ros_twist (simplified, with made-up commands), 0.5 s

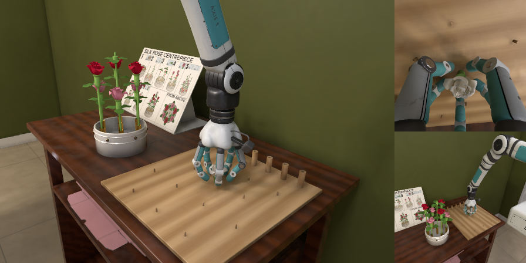R 625 -20 35, 0 0 -100, -46 89 0, 45, tips 0 -30 147, 29 -9 147, 18 25 147, -18 25 147, -29 -10 147. Base. Camera 135 -471 418, 63 69 -37, 75 -66 3

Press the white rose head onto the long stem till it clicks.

twist: {linear: {x: 0.000, y: 0.001, z: -0.016}, angular: {x: 0.00, y: 0.00, z: 0.00}}
gripper: {position: 0.010}
thumb: {thumb_x: 0.000, thumb_y: 0.020, thumb_z: -0.003}
index: {index_x: -0.026, index_y: 0.007, index_z: -0.005}
middle: {middle_x: -0.014, middle_y: -0.020, middle_z: -0.005}
ring: {ring_x: 0.016, ring_y: -0.021, ring_z: -0.005}
little: {little_x: 0.024, little_y: 0.008, little_z: -0.005}
cmd_vel: {linear: {x: 0.000, y: 0.000}, angular: {z: 0.000}}
